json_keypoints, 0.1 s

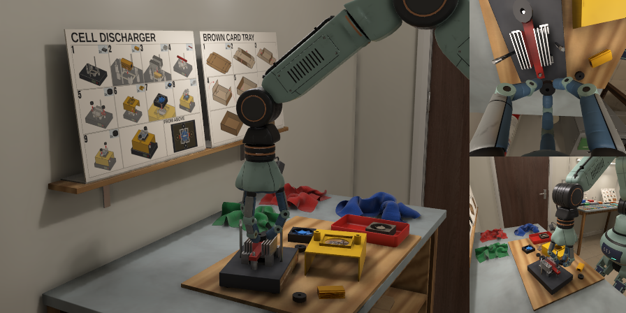R 508 97 123, 0 0 -100, -90 44 1, 21, tips 0 -18 146, 15 9 146, -17 9 146. Base. Camera -24 1043 495, 52 -83 -20, -85 -53 -1
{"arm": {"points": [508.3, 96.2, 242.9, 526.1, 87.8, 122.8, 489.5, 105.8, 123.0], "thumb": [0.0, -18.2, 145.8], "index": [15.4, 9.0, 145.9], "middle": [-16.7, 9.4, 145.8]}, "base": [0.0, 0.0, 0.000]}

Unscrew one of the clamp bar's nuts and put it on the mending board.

{"arm": {"points": [476.2, 103.4, 229.4, 483.6, 94.2, 109.3, 466.3, 113.2, 109.5], "thumb": [0.0, -9.7, 142.3], "index": [4.2, 3.4, 140.5], "middle": [-4.7, 2.9, 140.3]}}
